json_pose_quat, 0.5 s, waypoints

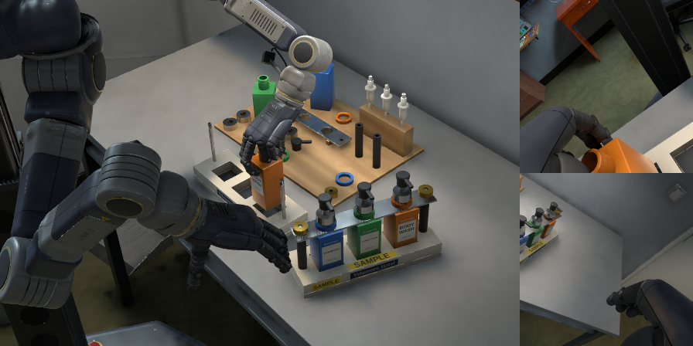R 271 -522 384, 0 0 -100, 98 20 0, 96, tips 15 -12 123, 21 106 124, 4 106 125, -13 107 122, -28 104 102. L 398 -21 155, 0 -1 -100, 90 44 0, 44, tips 16 -17 124, 24 -76 125, 6 -77 125, -10 -42 56, -22 -41 51. Base. Camera 212 -1287 1160, 10 77 -63, 98 -19 -7
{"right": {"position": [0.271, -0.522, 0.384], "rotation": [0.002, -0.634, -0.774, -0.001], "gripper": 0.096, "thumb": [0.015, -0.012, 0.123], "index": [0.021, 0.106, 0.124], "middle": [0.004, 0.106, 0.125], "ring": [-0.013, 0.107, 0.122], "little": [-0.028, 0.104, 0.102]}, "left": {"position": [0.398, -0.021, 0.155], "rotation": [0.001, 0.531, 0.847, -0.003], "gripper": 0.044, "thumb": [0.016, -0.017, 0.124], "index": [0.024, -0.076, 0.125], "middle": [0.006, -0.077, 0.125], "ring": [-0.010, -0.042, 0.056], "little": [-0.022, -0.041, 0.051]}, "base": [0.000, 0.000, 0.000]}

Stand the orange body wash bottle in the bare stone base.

{"left": {"position": [0.399, -0.020, 0.132], "rotation": [-0.001, 0.531, 0.847, -0.006], "gripper": 0.029, "thumb": [0.018, -0.046, 0.116], "index": [0.023, -0.061, 0.122], "middle": [0.006, -0.062, 0.121], "ring": [-0.011, -0.042, 0.056], "little": [-0.021, -0.040, 0.052]}}
